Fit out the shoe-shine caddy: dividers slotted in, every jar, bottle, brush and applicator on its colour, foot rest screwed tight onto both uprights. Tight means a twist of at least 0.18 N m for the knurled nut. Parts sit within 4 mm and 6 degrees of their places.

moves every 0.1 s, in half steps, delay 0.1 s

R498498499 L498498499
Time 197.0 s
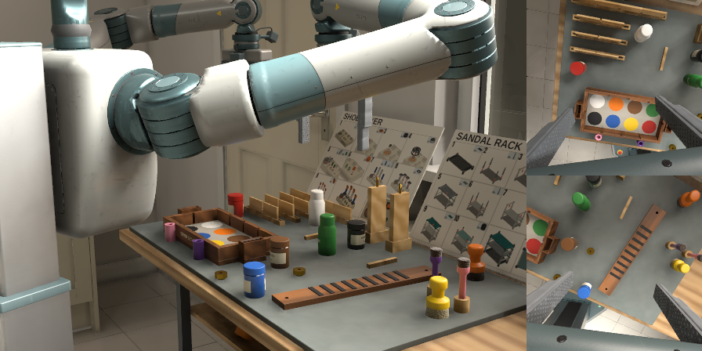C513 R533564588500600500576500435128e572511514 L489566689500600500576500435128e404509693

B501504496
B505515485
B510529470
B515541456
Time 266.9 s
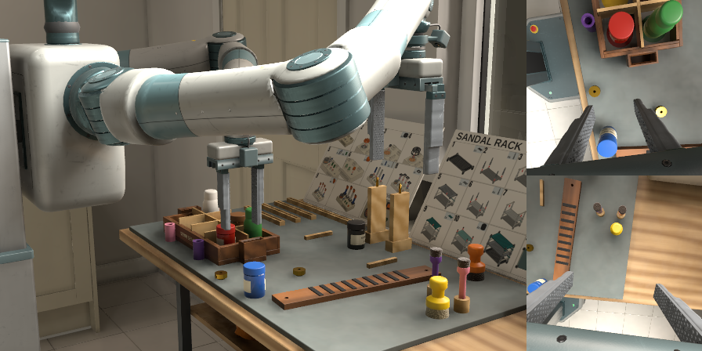C513 R558564538500600500548500413128e518526469 L488609599499600501585500552062e477524681

L527528393
L519530424
L512526458
L504516482
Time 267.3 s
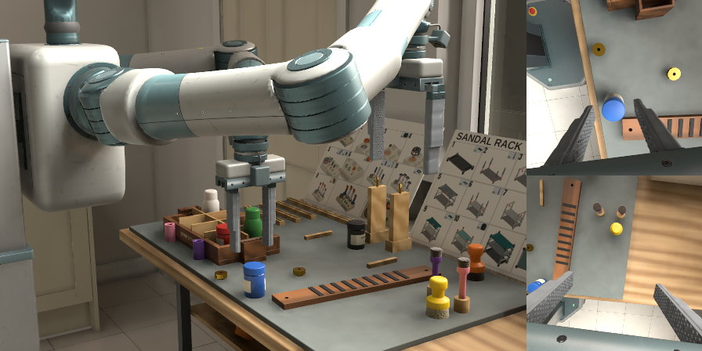C513 R558564538500600500548500413128e518526469 L494613579499600501585500552062e483529661

L501504496
hold
hold
hold
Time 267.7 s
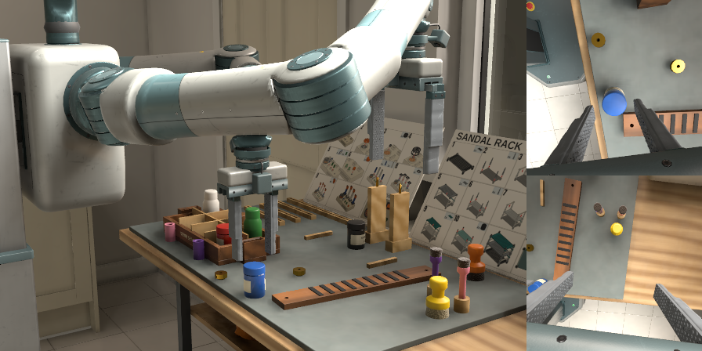C513 R558564538500600500549500413128e518526469 L494616576500600500585500552062e483531659

L497518501
L495536503
L495546503
L496540501
L497524501
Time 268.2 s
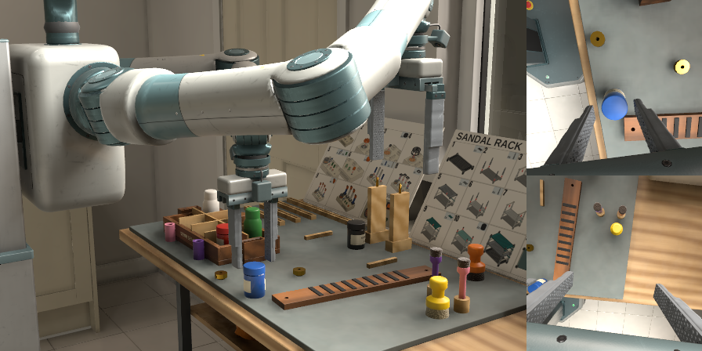C513 R558564538500600500548500413128e518526469 L494621576500600500585500552062e483534658

hold
hold
hold
L498498499498500499475
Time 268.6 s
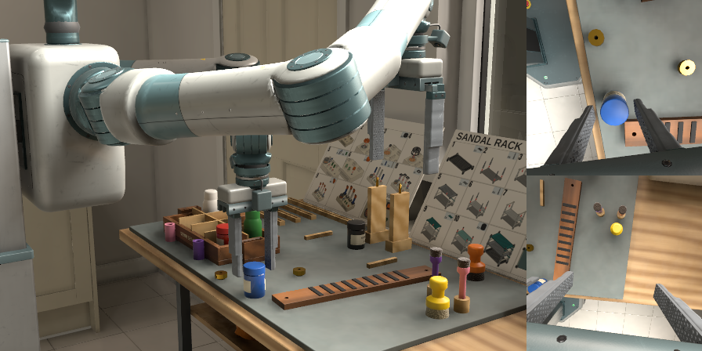C513 R558564538500600500548500413128e518526469 L494624576500600500585500552062e483536658

hold
hold
hold
L496494501
L494472506500500500495
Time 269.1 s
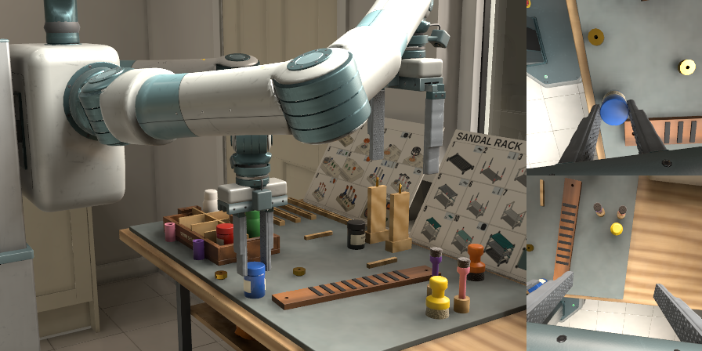C513 R558564538500600500548500413128e518526469 L494624576500600499585500552042e483536659

L490444518
L479422550
L463414587e477438587
L450424618e465440619
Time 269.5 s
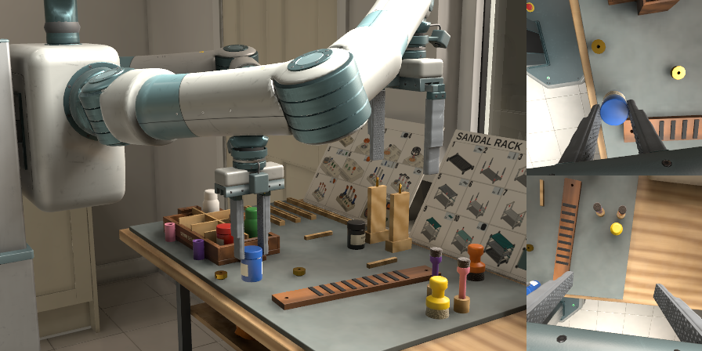C513 R558564538500600500548500413128e518526469 L492615581500600499585500552042e482531662

L442436635e453448628
L439450644e441462638
L437460645e430470639
L435468649e418478644
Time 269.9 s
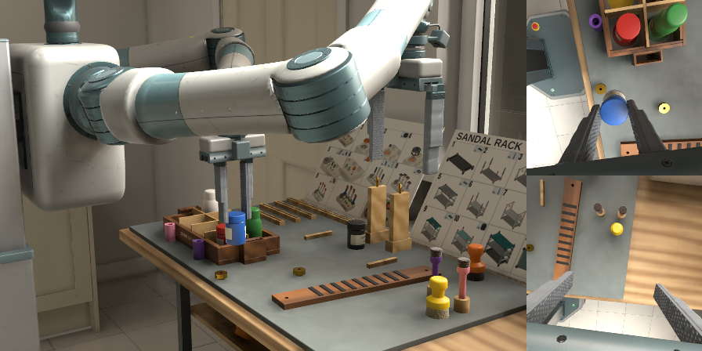C513 R558564538500600500549500413128e518526469 L483604604501600499585500552042e475521685

L435476649e407484640
L435482651e395492638
L435490651e381498635
L435498651e368506631
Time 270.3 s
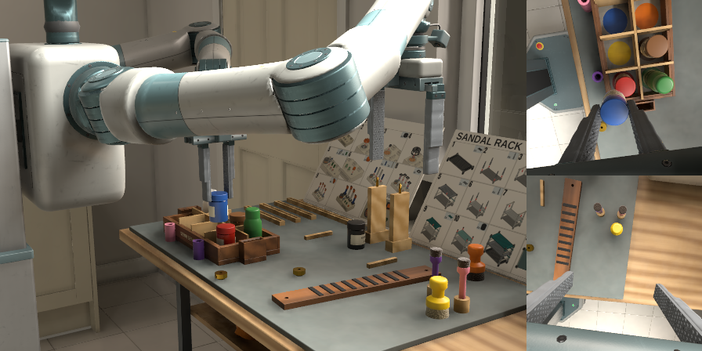C513 R558564538500600500548500413128e518526469 L472600630501600499585500552042e459518710

L437508650e358514621
L442520637e361524606
L449532616e377532583
L463538580
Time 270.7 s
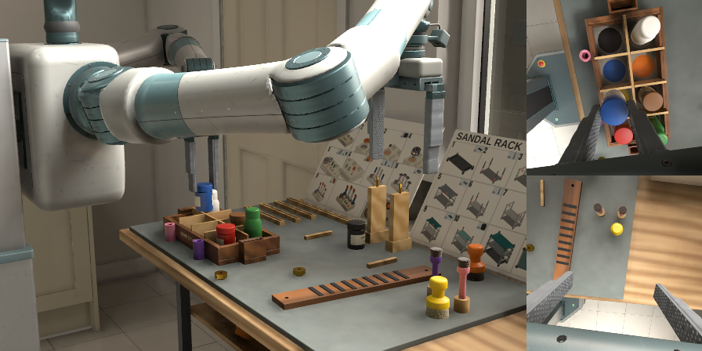C513 R558564538500600500549500413128e518526469 L462602656500600499585500552042e434520732

L478538547
L491524520
L496512507
hold
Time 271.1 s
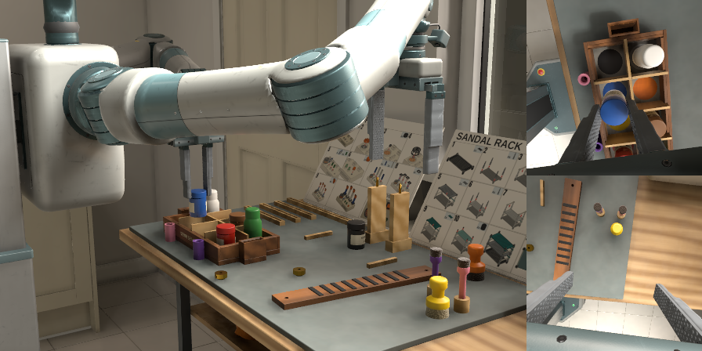C513 R558564538500600500548500413128e518526469 L459608664500600499585501552042e423525740

hold
hold
L498518499
L498536499
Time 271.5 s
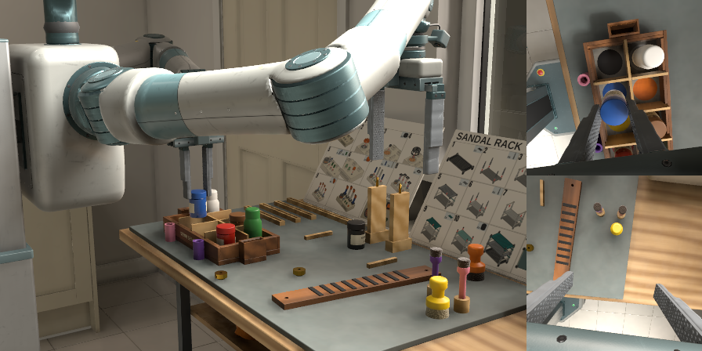C513 R558564538500600500548500413128e518526469 L458608664500600499585500552042e423526740

L496554499
L496558501
L497550501
L497538501
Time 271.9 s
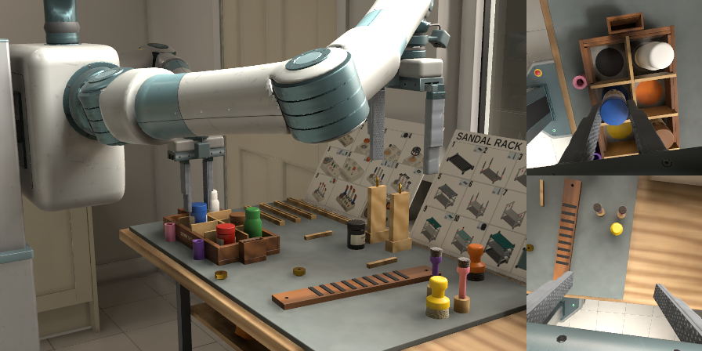C513 R558564538500600500548500413128e518526469 L458617664500600499585501552042e424532740

hold
hold
L498500499
hold
hold
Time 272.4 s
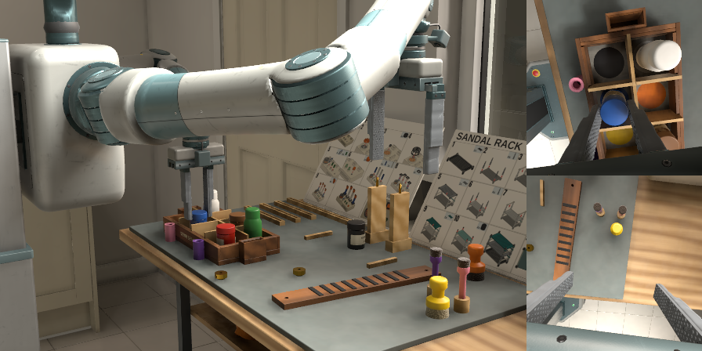C513 R558564538500600500548500413128e518526469 L458621664500600500585500552042e424536740

R497498501500500500460 L497500501500500500512
R497498501500500500460
R497498501500500500460
R496496501500500500466 L498498499
Le503494499
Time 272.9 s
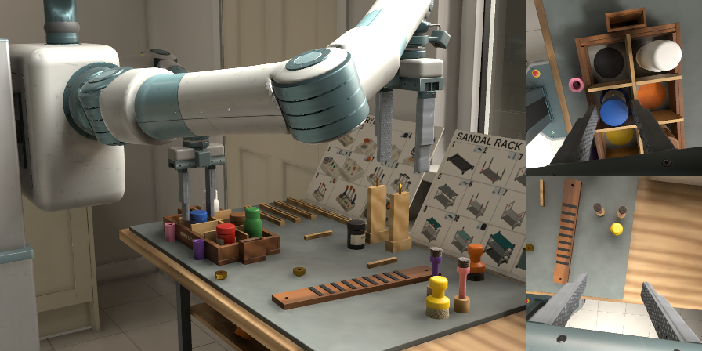C513 R558564538500600500548500413087e518526469 L458621664500600500585500552054e424536740

hold
R497498516 L497488501
R495500540 L496468501
R495510578 L490450511
